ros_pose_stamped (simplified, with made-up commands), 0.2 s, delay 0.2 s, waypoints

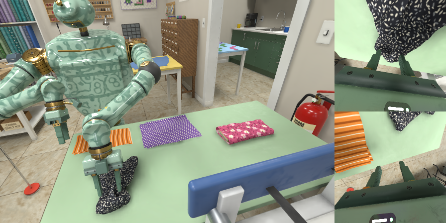R 415 -127 921, 37 0 -93, 93 8 37, 50. L 653 48 855, 38 0 -93, 0 100 0, 50. Base. Camera 1028 171 1338, -84 19 -51, 25 97 -5
right_pose: {position: {x: 0.4151, y: -0.1271, z: 0.9215}, orientation: {x: 0.666, y: 0.722, z: 0.127, w: 0.139}}
right_gripper: {position: 0.0500}
left_pose: {position: {x: 0.6531, y: 0.0478, z: 0.8555}, orientation: {x: 0.001, y: 0.982, z: -0.001, w: 0.191}}
left_gripper: {position: 0.0497}
base: {forward: 0.0000, left: 0.0000, turn_left: 0.000}

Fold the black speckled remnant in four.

right_pose: {position: {x: 0.4195, y: -0.1234, z: 0.9220}, orientation: {x: 0.671, y: 0.720, z: 0.120, w: 0.129}}
left_pose: {position: {x: 0.6493, y: 0.0515, z: 0.8728}, orientation: {x: -0.039, y: 0.981, z: -0.005, w: 0.189}}
base: {forward: 0.0003, left: 0.0000, turn_left: 0.000}
